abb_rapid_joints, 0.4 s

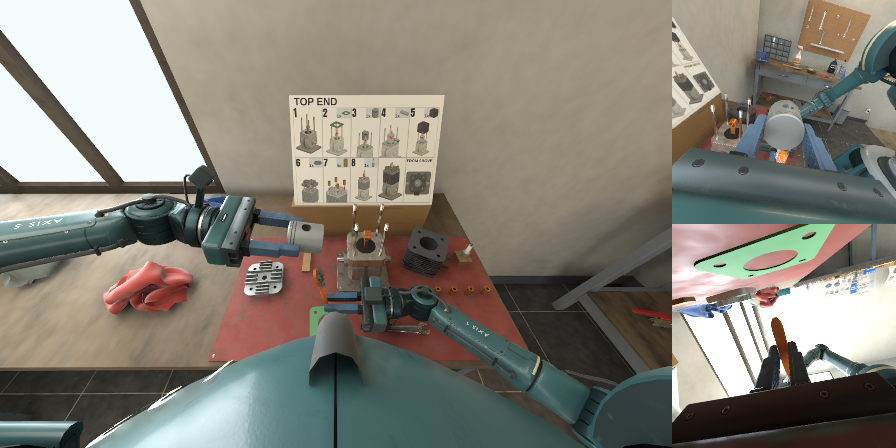R joints 11 33 -48 96 -50 47 -104, 336 14 101, 1 100 -2, -100 1 1, 13. L joints 85 68 -103 125 -11 31 -98, 354 69 310, 0 -98 -19, -100 0 0, 49. Torso joints 448. Base. Head 0 46. Camera 110 0 591, 70 0 -72, 0 -100 0
T_ROB_R: MoveAbsJ [11.4,33.4,-48.5,95.9,-49.8,46.6,-103.8], vmax, fine, tool0;
T_ROB_R: g_MoveTo 12.9;
T_ROB_L: MoveAbsJ [84.8,68.3,-102.6,124.5,-10.8,31.4,-97.9], vmax, fine, tool0;
T_ROB_L: g_MoveTo 48.9;
Set_torso [448.0];
Set_base [0.0,0.0,0.0];
Set_head [-0.1,45.9];

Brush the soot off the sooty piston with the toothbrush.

T_ROB_R: MoveAbsJ [33.1,37.8,-73.7,106.4,-81.6,26.9,-61.0], vmax, fine, tool0;
T_ROB_R: g_MoveTo 0.0;
T_ROB_L: MoveAbsJ [113.7,65.2,-119.2,117.9,-37.7,44.0,-64.7], vmax, fine, tool0;
T_ROB_L: g_MoveTo 38.0;
Set_base [0.1,0.0,0.0];
